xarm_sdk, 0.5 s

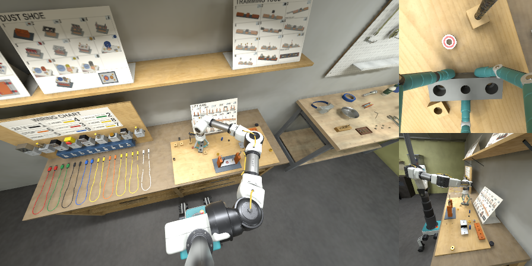R 576 -139 32, 0 0 -100, 58 -82 0, 42, tips 0 -25 198, 23 10 198, -28 17 199. Base. Camera 52 -22 1085, 53 -11 -84, -21 -98 0
arm.set_servo_cartesian([575.7, -139.0, 31.6, -179.8, 0.1, 35.2])
arm.set_gripper_position(204)
arm.move_thumb(0.0, -25.4, 197.9)
arm.move_index(22.6, 9.7, 197.8)
arm.move_middle(-27.7, 16.5, 199.0)
base.move(0.0, 0.0, 0.0)

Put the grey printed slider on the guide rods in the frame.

arm.set_servo_cartesian([550.4, -176.0, 102.2, -179.8, 0.0, 25.7])
arm.set_gripper_position(120)
arm.move_thumb(0.0, -12.4, 194.9)
arm.move_index(3.1, 9.4, 193.6)
arm.move_middle(-5.2, 0.4, 192.0)
base.move(-0.2, 0.2, 0.0)
